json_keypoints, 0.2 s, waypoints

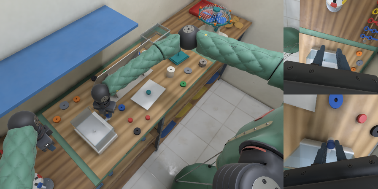R 709 310 99, -1 0 -100, -82 -57 1, 24. L 666 611 251, 0 0 -100, 99 15 0, 32. Base. Camera 206 489 1021, 43 -37 -82, -65 -76 0
{"right": {"points": [709.8, 310.2, 219.1, 726.8, 322.5, 98.9, 691.2, 297.5, 99.2]}, "left": {"points": [665.6, 610.8, 371.5, 691.7, 614.5, 251.6, 640.3, 606.9, 251.4]}, "base": [0.0, 0.0, 0.000]}

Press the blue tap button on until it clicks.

{"right": {"points": [709.0, 310.3, 220.3, 731.5, 326.8, 100.3, 685.9, 294.8, 100.3]}, "left": {"points": [665.7, 611.0, 371.3, 691.8, 614.6, 251.4, 640.4, 607.0, 251.3]}}
